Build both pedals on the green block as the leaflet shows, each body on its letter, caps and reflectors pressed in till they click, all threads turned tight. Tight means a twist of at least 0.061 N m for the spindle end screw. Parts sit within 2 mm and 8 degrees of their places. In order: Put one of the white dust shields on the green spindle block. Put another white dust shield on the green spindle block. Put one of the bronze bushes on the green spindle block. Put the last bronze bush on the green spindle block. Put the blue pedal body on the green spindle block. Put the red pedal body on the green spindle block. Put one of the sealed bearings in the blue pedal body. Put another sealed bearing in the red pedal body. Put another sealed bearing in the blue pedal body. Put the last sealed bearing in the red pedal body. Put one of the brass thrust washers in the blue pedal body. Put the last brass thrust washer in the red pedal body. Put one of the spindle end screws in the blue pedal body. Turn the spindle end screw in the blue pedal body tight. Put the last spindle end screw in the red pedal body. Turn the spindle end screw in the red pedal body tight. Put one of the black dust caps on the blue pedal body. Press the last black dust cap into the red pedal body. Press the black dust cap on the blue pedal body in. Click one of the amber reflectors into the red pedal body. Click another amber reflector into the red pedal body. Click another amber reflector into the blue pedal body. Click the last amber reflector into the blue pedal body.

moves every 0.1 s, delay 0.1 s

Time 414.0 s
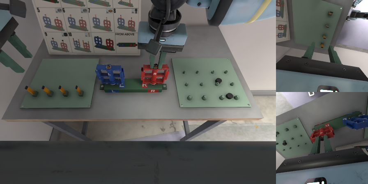C560 R513581321500600500400500498014e587521298 L419571315499600500500500400045e365529262 E500560

R500500500500490500500
R500500500500534500500
R499500500500556500500e500491498
R499500500500560500500
R499500500500559500500
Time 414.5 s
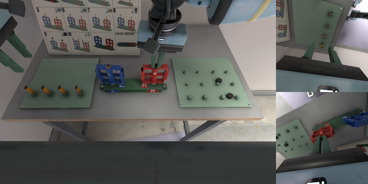C560 R514581321500600500403500525007e587520298 L419571315499600500500500400045e365529262 E500560

R499500500500559501500e499491498
R499500500500559501500
R499500500500559501500
R499500500500559500500
R499500500500559500500e498488497
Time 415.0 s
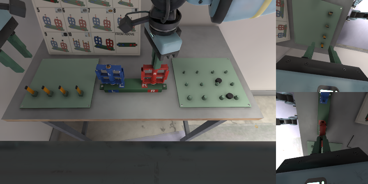C560 R514581321500600500479500598007e587516297 L419571315499600500500500400045e365529262 E500560

R499500499500559500500
R499500499500559500500
R499500499500559501500
R499500499500559501500e497487496
R499500499500559500500
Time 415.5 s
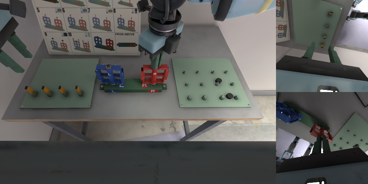C560 R514581321500600501578500563007e585511296 L419571315499600500500500400045e365529262 E500560

R499500499500560500500
R499500499500560500500
R499500499499559501500e494487496
R498500499499559501500
R498500499500559500500
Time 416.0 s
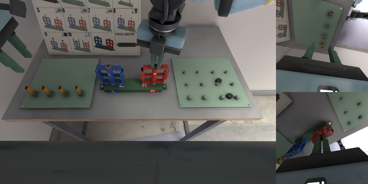C560 R514581321500600500591500458007e583504294 L419571315499600500500500400045e365530262 E500560

R498500499500559500500
R498500499500559501500
R498500499499559501500e490484493
R498500499499555501500
R498500499500534500500
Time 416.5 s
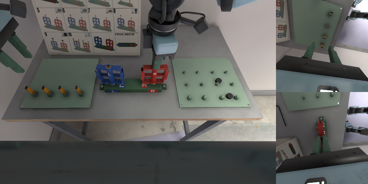C560 R514581321500600500503500400007e578496291 L419571315499600500500500400045e365530262 E500560

R498500499500512500500
hold
hold
R500500500500500500500
hold
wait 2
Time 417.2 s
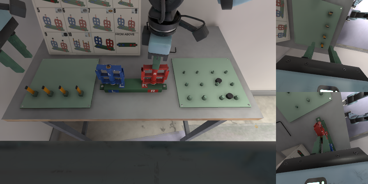C560 R514581321501600501482501402007e577494290 L419571315499600500500500400045e365530262 E500560

R499500499500474500510e511517508
R498500499500450500507
R499500499500442500500
R500499500500441500500
R500499500500441500500
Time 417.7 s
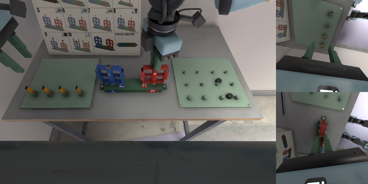C560 R513581321500600501549500413014e581501293 L419571315499600500500500400045e365530262 E500560

R500500501500441500500
R501501500500441500500e504512504
R501500500500441500500
R500499500500442500500
R500500500500442500500e503510503
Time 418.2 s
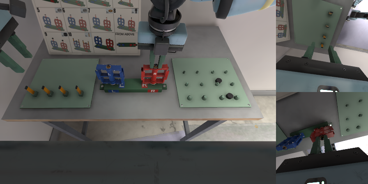C560 R513581321500600500600500505014e585508295 L419571315499600500500500400045e365530262 E500560

R500501501501441500500
R500500500501441500500
R500500500500441500500e502508502
R500500500500441499500
R500500500500441500500
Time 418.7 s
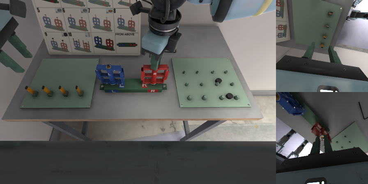C560 R513581321500600500541500591014e586514297 L419571315499600500500500400045e365530262 E500560

R500500500500441500500
R500500500500442500500e500507502
R500501500500442500500
R500500500500441500500
R500501500500441500500e502507501
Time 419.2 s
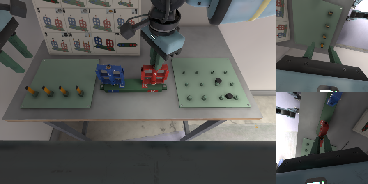C560 R513581321500600500438500578014e587519298 L419572315499600500500500400045e365530263 E500560

R500500500500441500500
R500500500501441500500
R500500500501442500500
R501500500500450499486e499504501
R500500500500490499500
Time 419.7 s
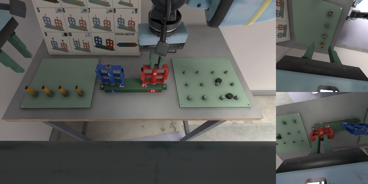C560 R513581321500600501402500481014e588523298 L419571315499600500500500400045e365530262 E500560

R499500500500534500500
R499500500500555501500e498493499
R499500500500559501500
R499500500500559500500
R499500500500559500500e499490498
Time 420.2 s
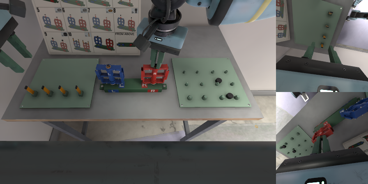C560 R513581321500600500413500548007e587521298 L419571315499600500500500400045e365529262 E500560

R499500500500559501500
R499500500500559501500
R499500500500559501500
R499500500500560500500e497490498
R499500500500559500500
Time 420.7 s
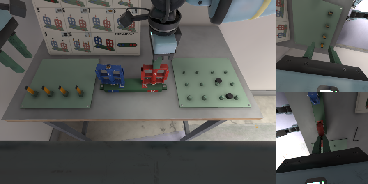C560 R513581321500600500504500600007e587517297 L419571315499600500500500400045e365530262 E500560

R499500499500559500500
R499500499500559501500e498489497
R499500499500559501500
R499500499500559500500
R499500499499559500500
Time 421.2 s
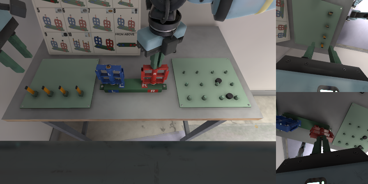C560 R514581321500600501591500541007e585511296 L419571315499600500500500400045e365530262 E500560

R499500499499559501500e496487496
R499500499500559501500
R498500499500559500500
R498500499499559500500
R498500499499559500500
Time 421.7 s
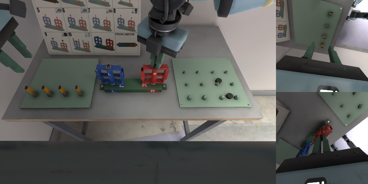C560 R514581321500600501577500436007e583505294 L419571315499600500500500400045e365530262 E500560

R498500499500559500500e492485495
R498500499500559501500
R498500499500555501500e490483493
R498500499500535501500
R498500499500513500500
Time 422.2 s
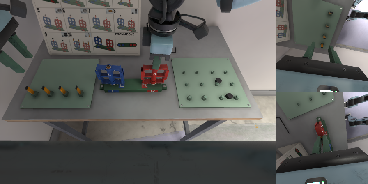C560 R514581321500600501484501401007e579497291 L419571315499600500500500400045e365530262 E500560

hold
hold
R500500500500500500500
hold
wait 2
R499500499499474500510e510517507
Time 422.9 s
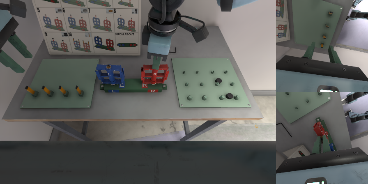C560 R514581321501600501478501402007e578496291 L419571315499600500500500400045e365530262 E500560

R498500499499450500507
R499500500500442500500
R500499501501441501500
R500500500500441500500
R501500500500441499500e504511504
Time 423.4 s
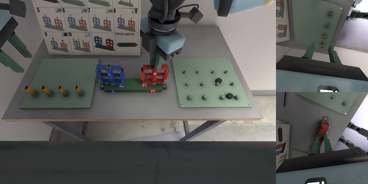C560 R513581321500600500564500423014e583505294 L419571315499600500500500400045e365529262 E500560

R500500500500441500500
R500500500500441500500
R501501500500442500500
R500500500500442500500e502508502
R500500500500441500500
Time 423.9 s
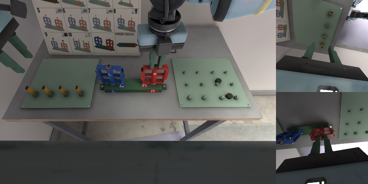C560 R513581321500600500597500522014e585512296 L419572315499600500500500400045e365530262 E500560

R500500500500441500500
R500500500500441500500
R500500500500441500500e501508502
R500500500501442500500
R500500500500442500500e501505501
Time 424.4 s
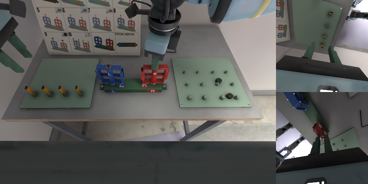C560 R513581321500600500524500597014e586516297 L419571315499600500500500400045e365529262 E500560

R500500500500441500500
R500500500500441500500
R500501500500441500500
R500500500500441500500e501506501
R500500501500441500500
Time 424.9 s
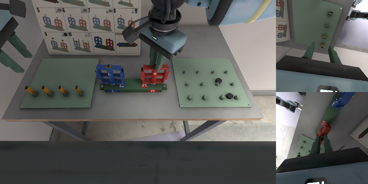C560 R513581321500600500424500565014e587521298 L419571315499600500500500400045e365530262 E500560

R500500500500441499500
R501501500500442499500e500505501
R500500500500449500486
R500500500500490500500
R499500500500534501500
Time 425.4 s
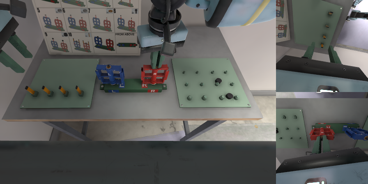C560 R514581321500600500403500474007e588524299 L419571315499600500500500400045e365530262 E500560

R499500500500555500500e499492498
R499500500500559500500
R499500500500560500500
R499500500500560501500
R499500500500559501500e500491498
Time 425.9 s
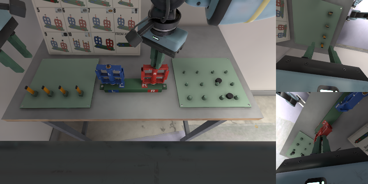C560 R513581321501600500428500569007e587521298 L419571315499600500500500400045e365529262 E500560

R499500500500559501500
R499500500500559500500
R499500500500559500500
R499500500500559500500e497490498
R499500500500559500500
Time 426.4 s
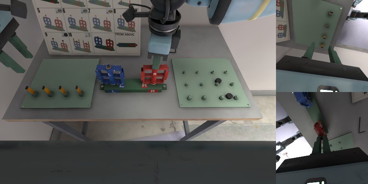C560 R514581321500600500530500595007e587518298 L419572315499600500500500400045e365530263 E500560

R499500499500559500500
R499500499500559500500
R499500499500559500500e497488497
R499500499500559501500
R499500499500559500500
